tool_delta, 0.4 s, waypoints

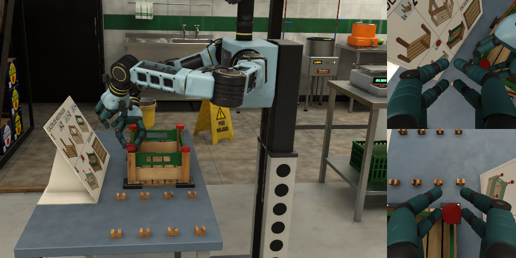R -205 499 1394, 7 78 -62, -99 0 -10, 25, tips 19 -21 131, 19 20 131, -19 22 131, -19 -22 132. L -264 395 1316, -34 84 44, 79 0 61, 6, tips 19 11 131, 19 -11 131, -19 -11 131, -19 11 131. Base. Camera 665, 1 30 95, 100 -2 0

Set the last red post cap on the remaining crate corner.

R494500507500499500501t500499500i500501500m500480494r500519493 L500500500500500500499t500501499i500500500m500500500r500500500 B500500500
